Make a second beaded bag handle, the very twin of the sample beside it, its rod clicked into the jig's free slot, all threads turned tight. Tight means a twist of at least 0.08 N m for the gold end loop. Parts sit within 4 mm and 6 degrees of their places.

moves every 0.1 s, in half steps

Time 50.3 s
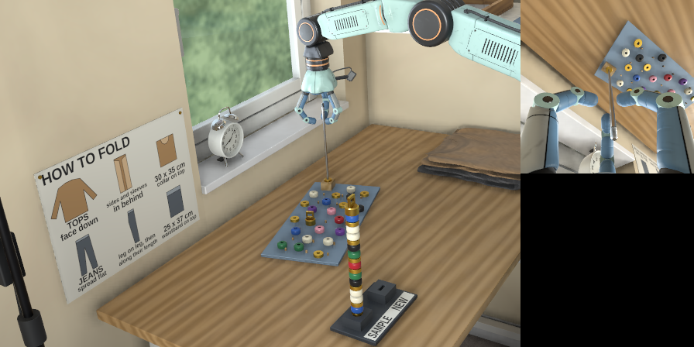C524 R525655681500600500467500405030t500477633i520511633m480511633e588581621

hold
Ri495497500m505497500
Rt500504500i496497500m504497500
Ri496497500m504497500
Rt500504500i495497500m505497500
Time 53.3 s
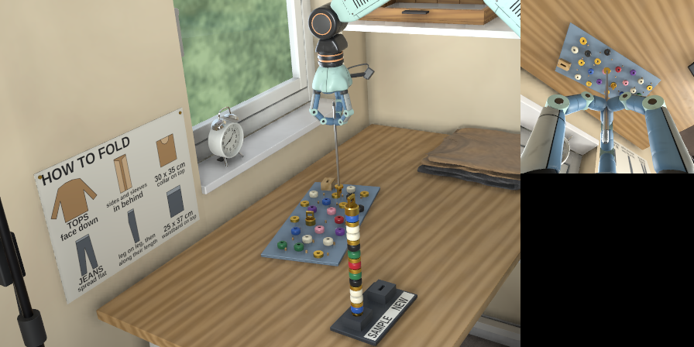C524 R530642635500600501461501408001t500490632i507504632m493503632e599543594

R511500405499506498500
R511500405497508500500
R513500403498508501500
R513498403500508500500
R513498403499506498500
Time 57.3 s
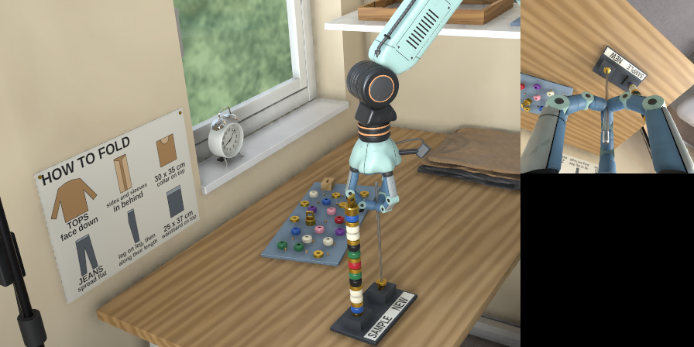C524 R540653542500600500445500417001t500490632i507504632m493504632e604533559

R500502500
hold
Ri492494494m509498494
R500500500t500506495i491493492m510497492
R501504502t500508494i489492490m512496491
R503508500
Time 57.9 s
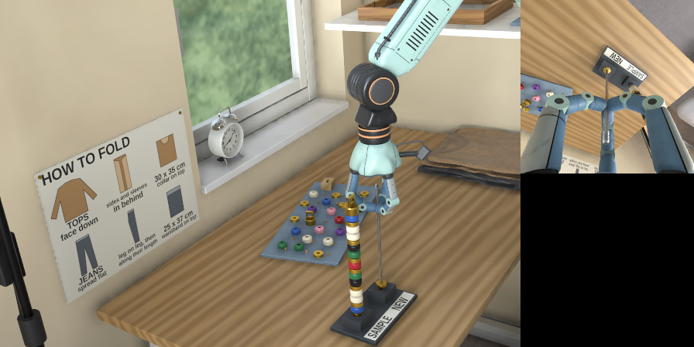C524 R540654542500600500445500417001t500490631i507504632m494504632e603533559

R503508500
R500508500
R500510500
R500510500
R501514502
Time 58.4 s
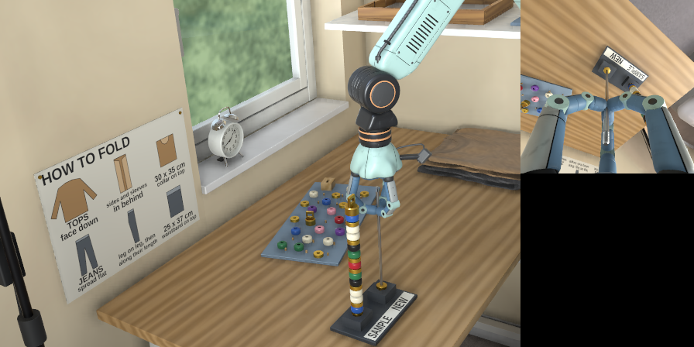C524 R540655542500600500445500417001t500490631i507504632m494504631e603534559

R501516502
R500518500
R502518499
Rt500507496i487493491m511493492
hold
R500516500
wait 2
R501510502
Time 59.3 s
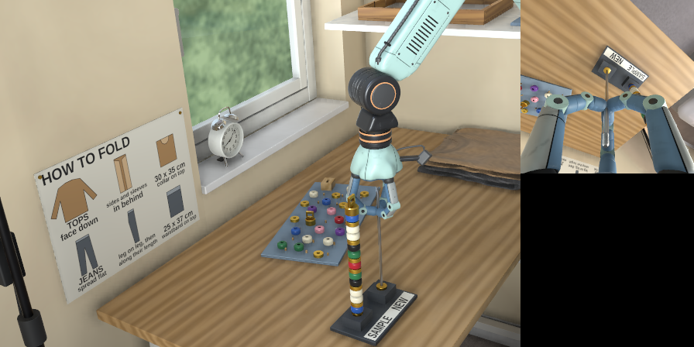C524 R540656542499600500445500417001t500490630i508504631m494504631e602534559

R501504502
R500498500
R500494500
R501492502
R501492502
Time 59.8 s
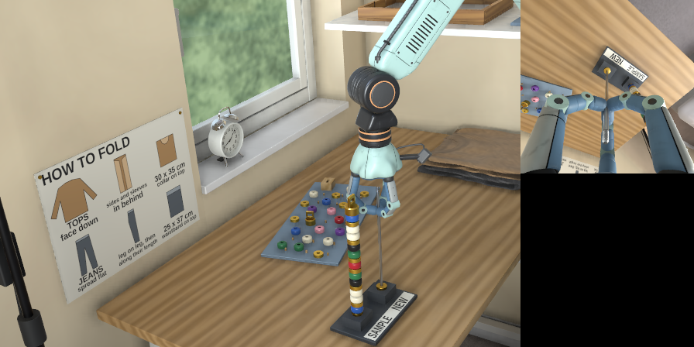C524 R540655542500600500445500417001t500490631i507504633m494504632e603534559

hold
R498494501
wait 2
R498498501t500504497i493496495m506496495
R500500500t500500499i499500500m501500500
Rt500498500i502501500m498501500
Rt500496500i504502500m496502500
Rt500489501i510506499m489506499
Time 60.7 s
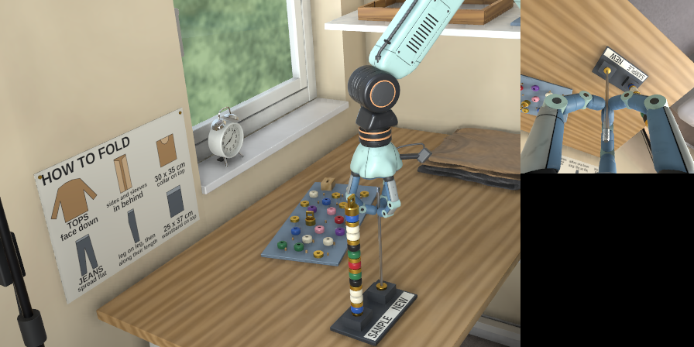C524 R540655542500600500445500417007t500487632i510505633m492505632e603534559

Rt500485502i516509499m485508500
Rt500490501i511507500
Ri506504500m493504500
Rt500500499m498501500
hold
R501498502
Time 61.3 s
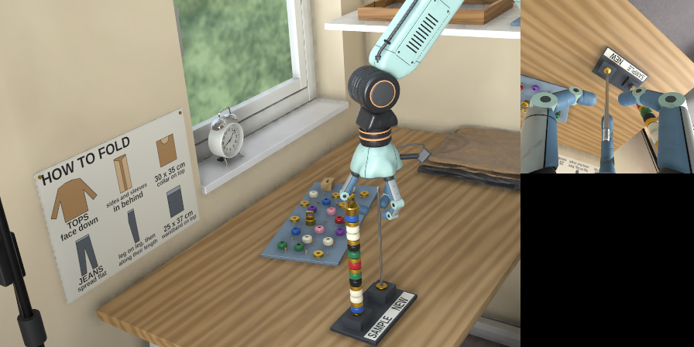C524 R540655542500600500445500417034t500475633i522513632m479512632e603534559

R503492500
R502478499
R500464500
R500446500
R498430504500498500500
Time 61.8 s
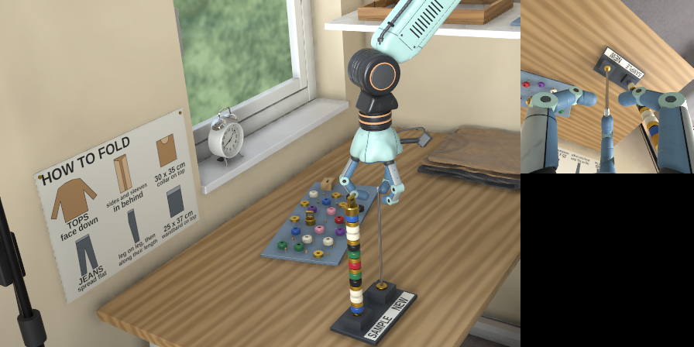C524 R540645542500600500445500416034t500475632i522513632m479512632e607531560

R493414513500492500500
R485414530499486498500
R468436556499484498500
R455474579500484500500
R450512588500482500500
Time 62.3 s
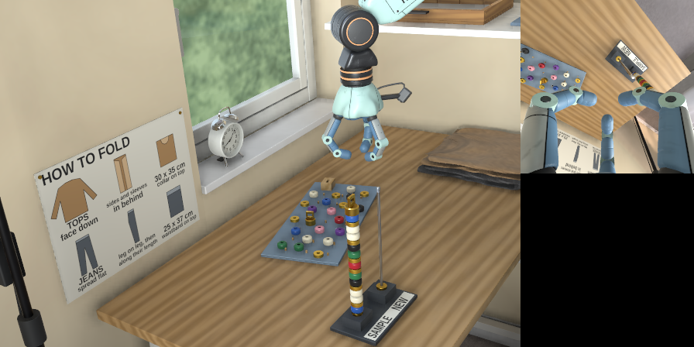C524 R534629554500600499455499411034t500475632i522513632m479512632e612528565

R450536588502482499500
R452552584502482499500
R453560580501482502500
R457566577501484502500
R458570576501484502500
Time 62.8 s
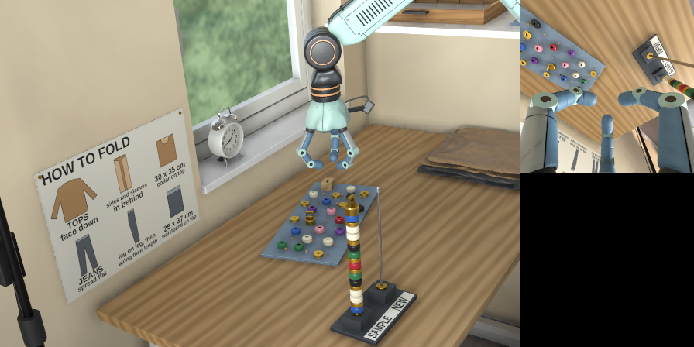C524 R521645579501600499472499404034t500475632i522513632m479512632e598538572

R459572573501482502500
R457574572501482502500
R459578571501482502500
R462580568501482502500
R462582565501482502500
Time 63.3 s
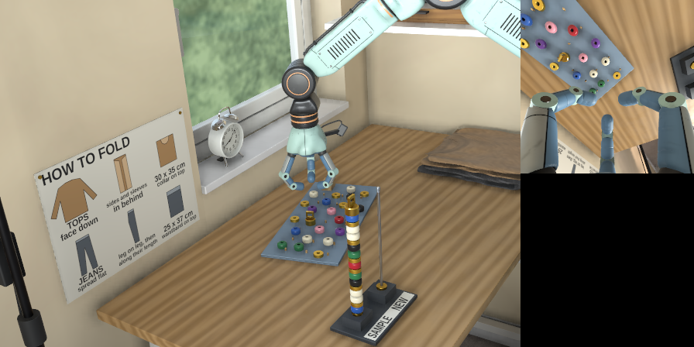C524 R510665599501600499489499401034t500475632i522513632m479512632e583554581

R462582565501484502500
R464584564501484502500
R466584560502484503500
R470578549502486503500
R477566539501490502500
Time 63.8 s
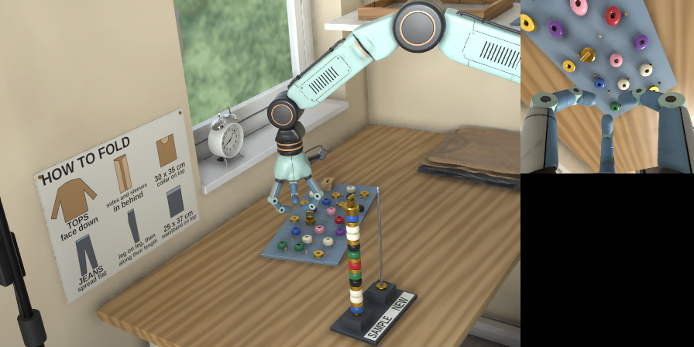C524 R502686614501600500503500400034t500475632i522513632m479512632e572576590

R484552525
R491538515
R495518507
R498506501
hold
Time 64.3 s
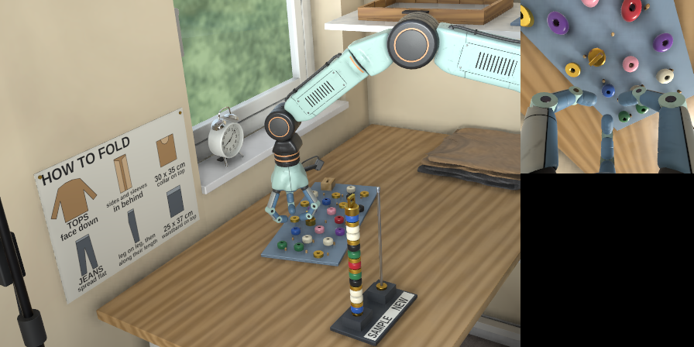C524 R500692617500600500504500400034t500475632i522513632m479512632e570584593

hold
hold
R502520499
R503540498
R503546498
R502542499
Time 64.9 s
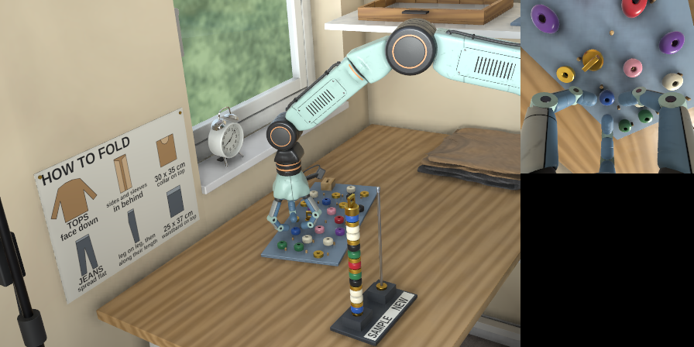C524 R500699617500600500504500400034t500475632i522513632m479512632e569588593

R500532500
R500522500
R500514500
R502512499
Rm499500501
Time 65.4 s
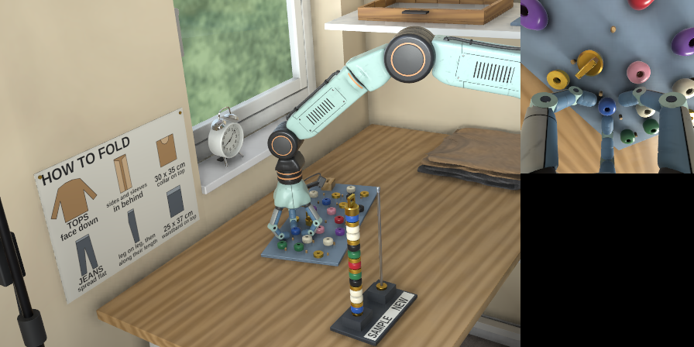C524 R500704617500600500504500400034t500475632i522513632m479512632e568592593

R502512499t500500501
Ri499499501
Ri499499502m499500502
hold
R500508500t500501500i499499500m501499500
R501504502t500504499i496498498m504498498
Rt500505498i494497497m506497497
R502502499i496498498m505497498
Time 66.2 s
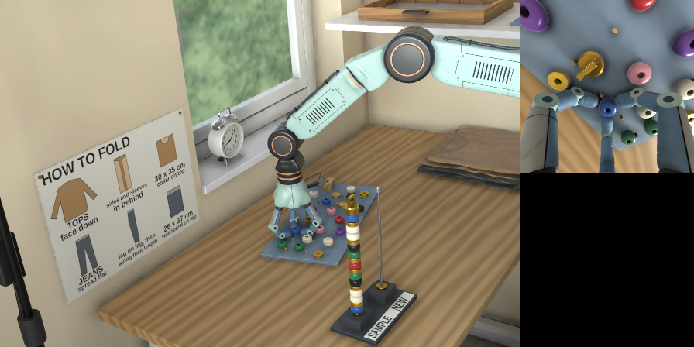C524 R500704617500600500504500400028t500478631i519511631m481511630e568592593

Rt500497502i503501502m497502502
Ri504502503
hold
Rt500504501i497498501m503498501
Rm503498501
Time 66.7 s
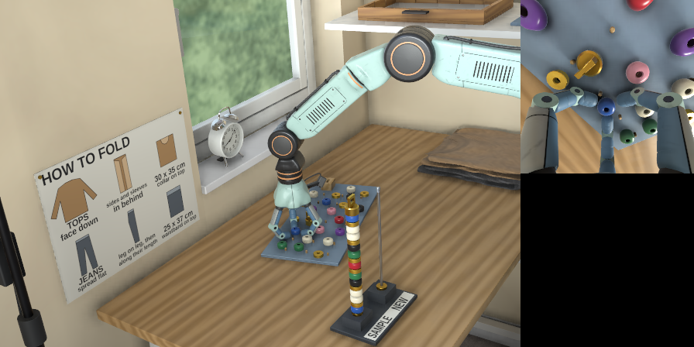C524 R500703617500600500504500400031t500477632i520512632m480512632e568591593

Rt500505501m504498501
Rt500504500i496498500m504498500
Rt500503500i496498500m504498500
Rt500503500i496498500m504497500
Rt500500499i499499499m501499499
Rt500501498i496498497m504498497
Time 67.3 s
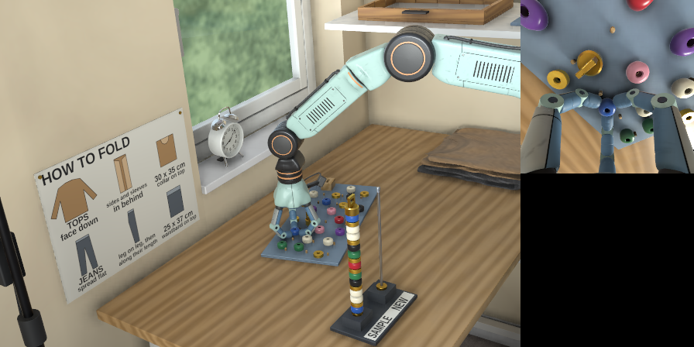C524 R500703617500600500504500400020t500482633i516509633m484509633e568591593

Rt500503497i495497496m505497496
R501496502
R500484500
R500464497t500503499
R505446491
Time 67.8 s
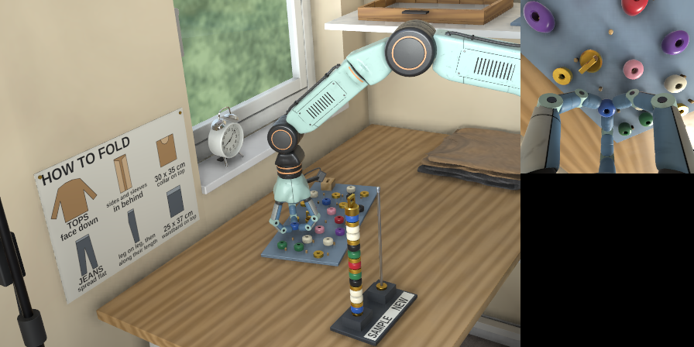C524 R500698616500600500504500400019t500482632i515508632m485509631e569588593

R514426479500506500500
R520414467500512500500
R525410455500516500500
R529412444499518498500
R533414438499518498500
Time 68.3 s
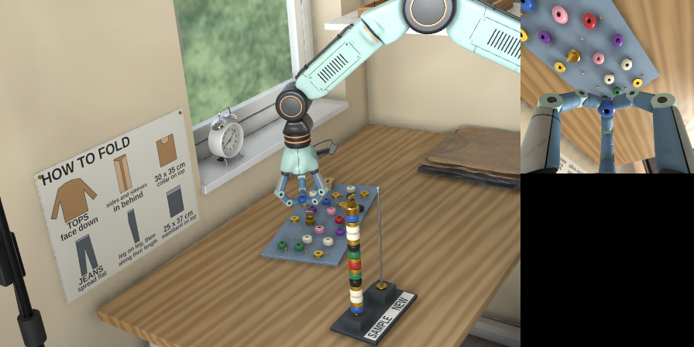C524 R507675605499600500491500400019t500482632i515508632m485509631e576566587

R536418436499520498500
R538422432499520498500
R540424428499520498500
R540428425499520498500
R542432424499520498500
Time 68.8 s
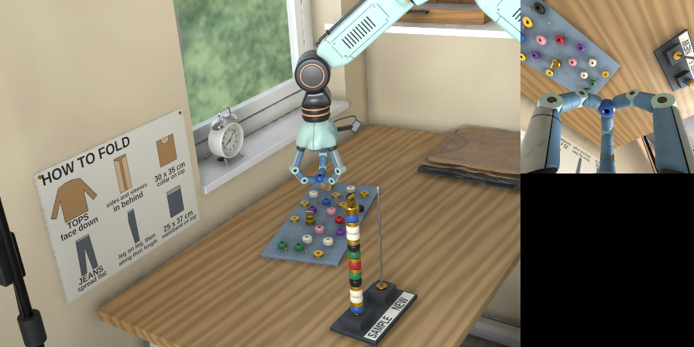C524 R517654586499600500473500404019t500482632i515508632m485509631e589546577

R543434423499520498500
R545438421499520498500
R545444419499520498500
R547446414499520498500
R548452412499520498500
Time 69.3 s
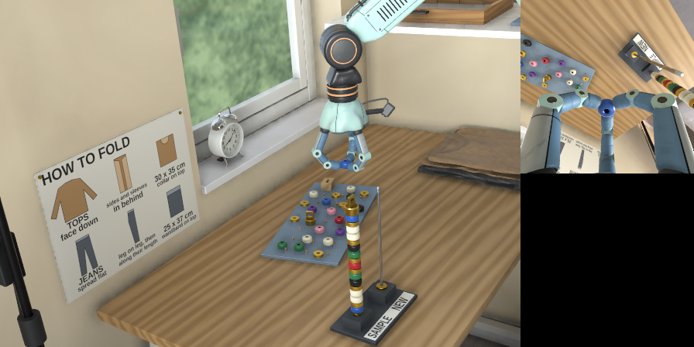C524 R529638563499600501455500411019t500482632i515508632m485509631e604533568

R546460413499520498500
R544470417499516498500
R540480425499514498500
R531490442
R520496461
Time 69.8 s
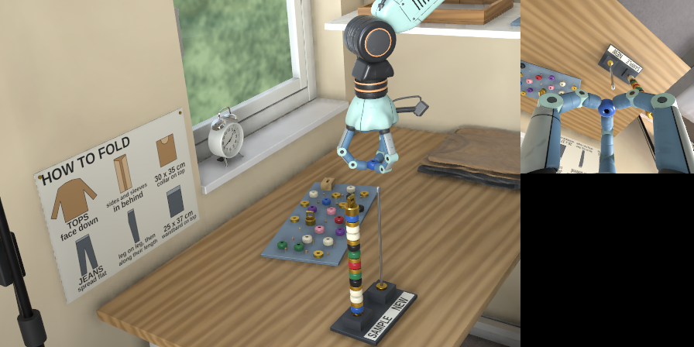C524 R540632544499600501445500416019t500482632i515508632m485509631e614527562

R511500479
hold
R499500498499500498500
hold
hold
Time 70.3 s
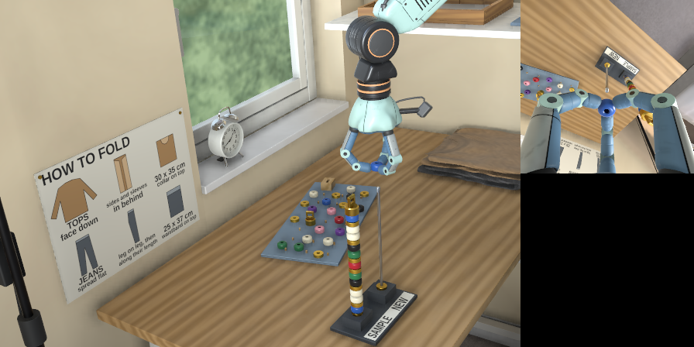C524 R540632542500600500445500416019t500482632i515508632m485509631e614527562

R502522499
R503540500
R501538502
R500526500i496496498m504497498
R500518500
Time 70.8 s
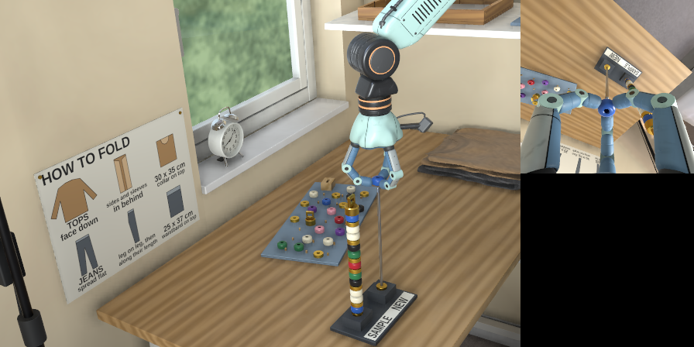C524 R541640542500600500445500416019t500482632i515508632m485509631e611529561

R500514500
R500514500
R500516500
R500522500
R500530500
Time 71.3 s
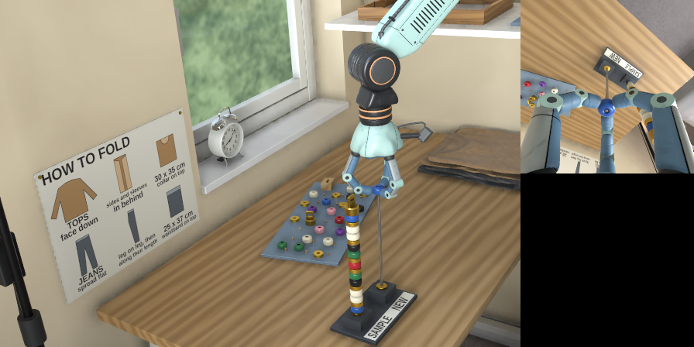C524 R541644542500600500445500416019t500482632i515507632m485508632e609530560

R500538500
R500540500
R500536500
R500526500
R501514502
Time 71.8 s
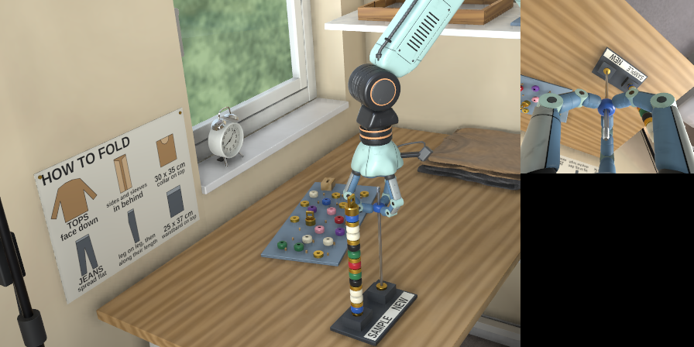C524 R541654542500600500445500416019t500482632i515507632m485508632e604533559

R500504500
R500500500
hold
Ri497498498m503498499
R500498500t500501500i499499500m501499500
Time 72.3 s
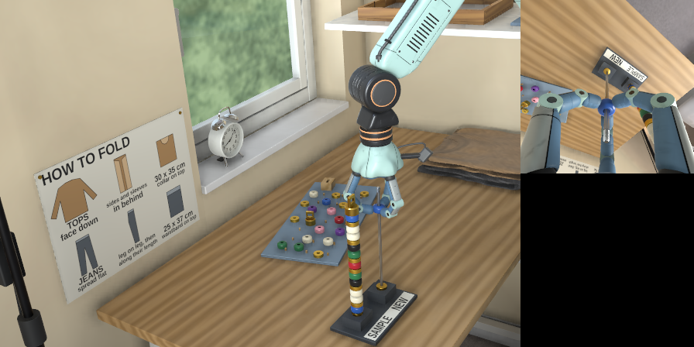C524 R541655542500600500445500416019t500482632i515508632m485509632e603533559

R500494500t500499500i501500500m499500500
R500480500t500497500i503502500m497502500
R500466500t500495500i504502500m496503500
R503450500t500493500i506504500m494504500
R500434503t500496500i504503500m496502500
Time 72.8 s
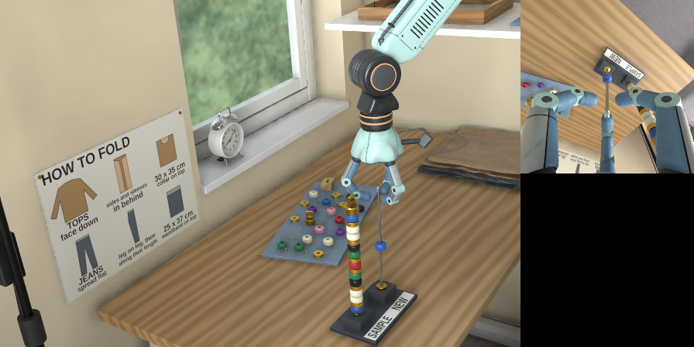C524 R541645542500600500445500416031t500476633i520511632m480512632e607531560

R493418513500506500500
R487412528500512500500i501501500
R475432555500516500500
R463464580500518500500
R456498593500518497500
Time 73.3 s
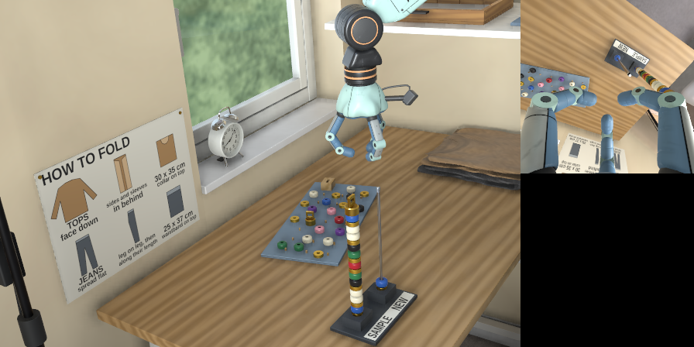C524 R536629554499600500436499423034t500475632i522512632m479512632e614528565

R456520596502518499500
R456536593501518502500
R458546592501518502500
R460554588500518500500
R460558585501518502500
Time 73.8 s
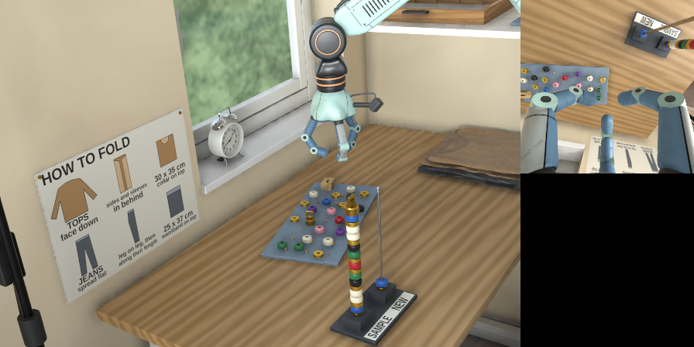C524 R525639579500600499424500435034t500475632i522512632m479512632e601535573

R460560582503518500500
R462562581503518500500
R463566580501518502500
R463568580501518502500
R463572580501518502500
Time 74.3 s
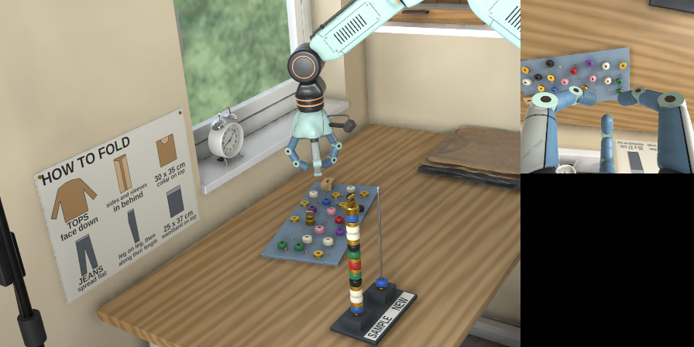C524 R514657604501600499413500450034t500475632i522512632m479512632e588549583

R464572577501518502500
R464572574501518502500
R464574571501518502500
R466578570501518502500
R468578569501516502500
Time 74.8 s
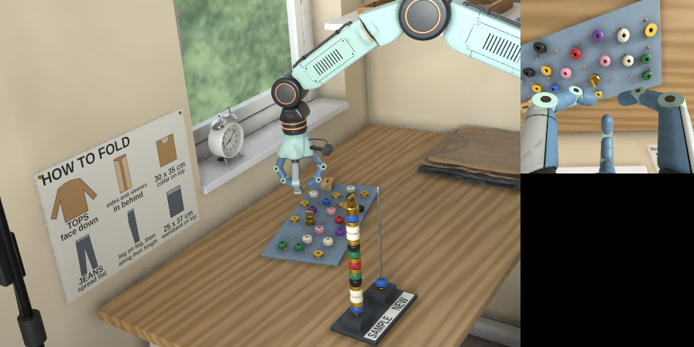C524 R505677624501600499406500466034t500475632i522512632m479512632e576571594

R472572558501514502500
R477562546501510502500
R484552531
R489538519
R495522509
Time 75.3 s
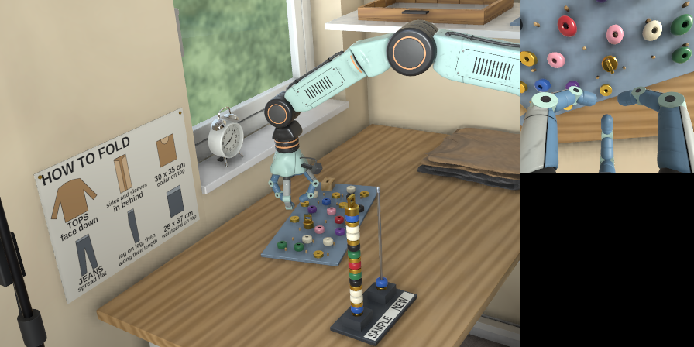C524 R501691634501600499404500471034t500475632i522512632m479512632e571590601

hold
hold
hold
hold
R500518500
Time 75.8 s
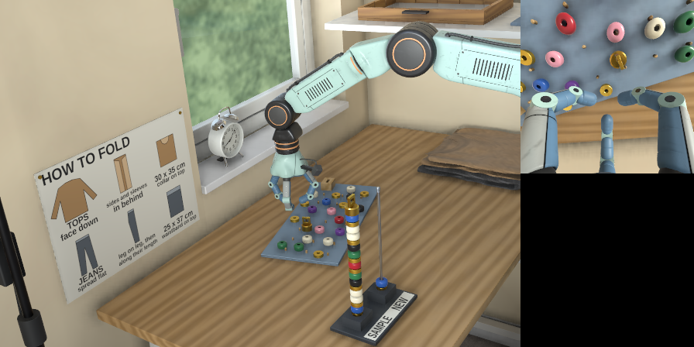C524 R500692634500600500404500471034t500475632i522512632m479512632e571591601

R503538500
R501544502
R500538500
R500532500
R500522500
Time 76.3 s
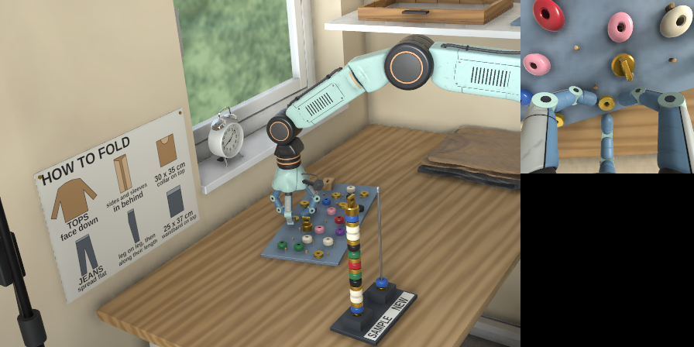C524 R501702634500600499404500471034t500475632i522512632m479512632e570598602

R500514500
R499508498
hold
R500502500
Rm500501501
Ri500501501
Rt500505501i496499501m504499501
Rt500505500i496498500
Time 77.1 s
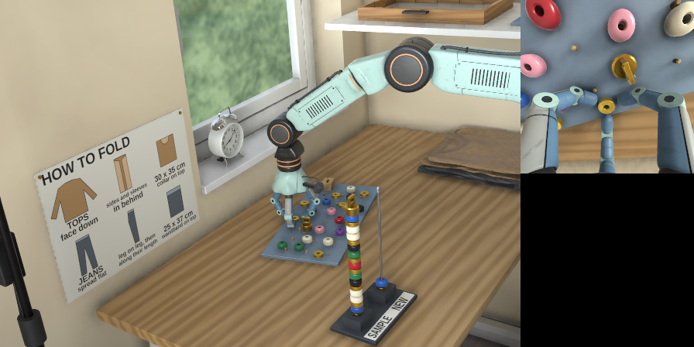C524 R501703634500600500404500471031t500477633i521512633m479512633e570599602

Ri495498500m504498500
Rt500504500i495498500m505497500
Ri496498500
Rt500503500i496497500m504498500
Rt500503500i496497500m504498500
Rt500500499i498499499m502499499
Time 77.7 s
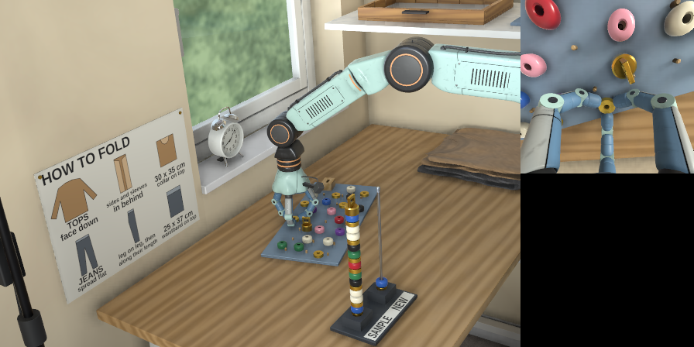C524 R501703634500600500404500471020t500482633i515509633m484509633e570599602

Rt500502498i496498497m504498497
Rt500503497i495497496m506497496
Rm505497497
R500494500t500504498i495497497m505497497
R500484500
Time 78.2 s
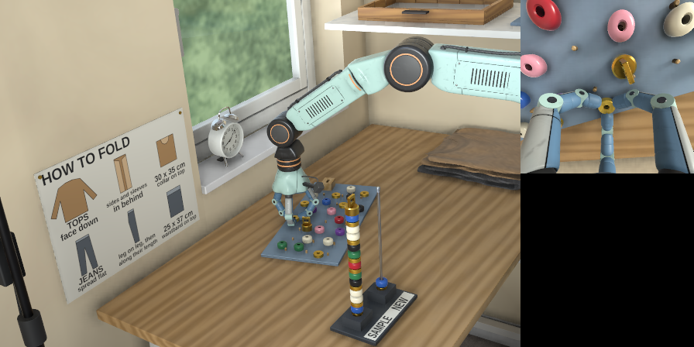C524 R501703634500600500404500471018t500482632i514508632m485508632e570599602

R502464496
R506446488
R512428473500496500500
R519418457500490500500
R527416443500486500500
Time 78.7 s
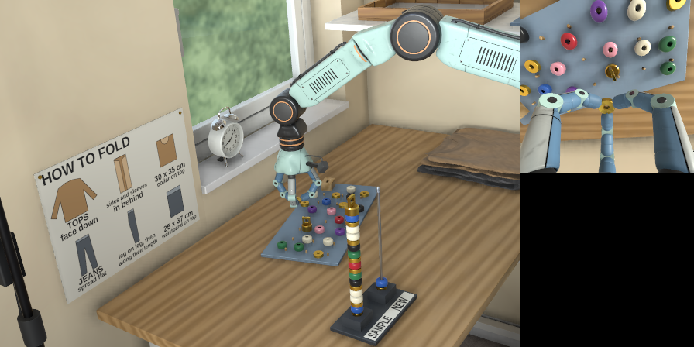C524 R504685627499600500406499466018t500482632i514508632m485508632e573582598

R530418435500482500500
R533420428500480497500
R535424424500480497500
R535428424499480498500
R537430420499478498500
